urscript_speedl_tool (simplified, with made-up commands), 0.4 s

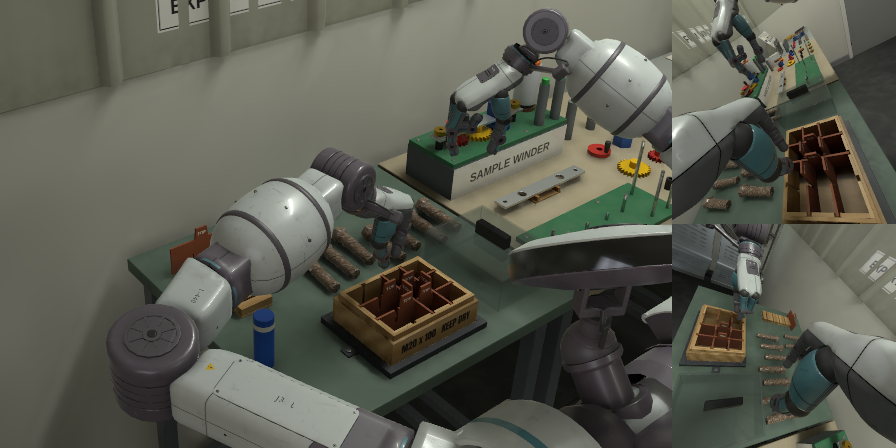R 290 874 1620, -1 100 0, -99 -1 -15, 34, tips 22 21 153, 22 95 155, 8 55 93. L 127 978 1405, 5 100 7, -54 9 -84, 4, tips 21 -41 153, 23 -77 155, 9 -55 82. Base. Camera 1126, 2 55 84, 100 -3 0

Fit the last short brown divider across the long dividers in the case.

right: speedl(in_tool([0.000, 0.000, 0.000, 0.00, 0.00, 0.00]), a=5)
right: rq_move(183)
right: set_thumb([0.000, 0.000, 0.000])
right: set_index([0.000, 0.000, 0.000])
right: set_middle([0.000, 0.000, 0.000])
left: speedl(in_tool([-0.189, 0.027, 0.006, 0.00, -0.07, -0.69]), a=5)
left: rq_move(238)
left: set_thumb([0.000, 0.000, 0.000])
left: set_index([-0.001, 0.004, 0.000])
left: set_middle([-0.002, -0.001, 0.017])
set_base([0.000, 0.000, 0.000])
